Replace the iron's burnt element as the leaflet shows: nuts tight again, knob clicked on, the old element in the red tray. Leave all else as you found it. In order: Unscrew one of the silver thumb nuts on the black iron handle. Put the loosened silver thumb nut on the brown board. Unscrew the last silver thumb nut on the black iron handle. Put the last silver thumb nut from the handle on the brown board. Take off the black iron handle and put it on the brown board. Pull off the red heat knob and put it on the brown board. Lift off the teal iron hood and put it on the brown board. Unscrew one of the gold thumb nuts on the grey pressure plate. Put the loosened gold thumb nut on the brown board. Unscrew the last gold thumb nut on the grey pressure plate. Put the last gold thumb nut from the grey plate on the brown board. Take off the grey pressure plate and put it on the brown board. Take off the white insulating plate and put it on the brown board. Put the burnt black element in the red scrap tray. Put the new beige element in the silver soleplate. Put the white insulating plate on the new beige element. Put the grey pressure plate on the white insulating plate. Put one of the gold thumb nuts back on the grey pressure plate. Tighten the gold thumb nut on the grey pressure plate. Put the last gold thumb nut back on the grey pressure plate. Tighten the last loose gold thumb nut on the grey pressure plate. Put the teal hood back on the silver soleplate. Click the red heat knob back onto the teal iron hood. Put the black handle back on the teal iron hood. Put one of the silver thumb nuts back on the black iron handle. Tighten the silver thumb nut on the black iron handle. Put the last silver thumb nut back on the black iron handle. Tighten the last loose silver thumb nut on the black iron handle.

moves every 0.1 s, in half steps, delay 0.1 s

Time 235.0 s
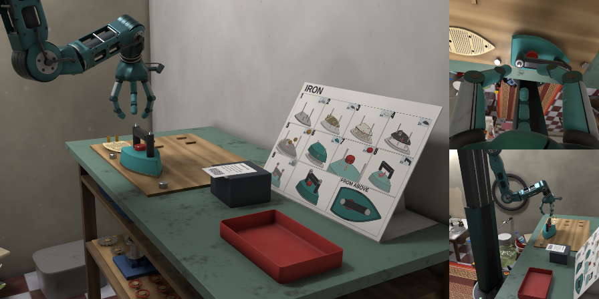C515 R439566599500600501510501401052t500466653i530517652m470517653e395525536

R531536474498516499500
R514524489
hold
hold
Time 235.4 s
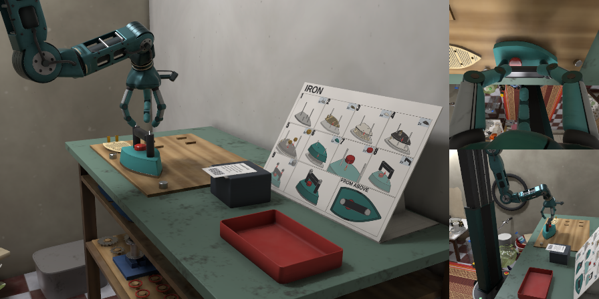C515 R446571593500600500499500400052t500466653i530517652m470517653e396525535

hold
hold
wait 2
R500528500
R499546502
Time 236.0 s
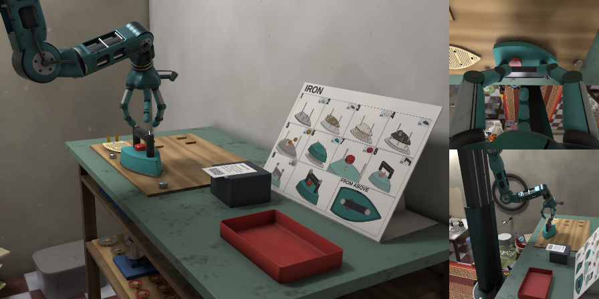C515 R446570593500600500499500400052t500466653i530517652m470517653e395525535

R497550501
R499540502
R500526500
hold
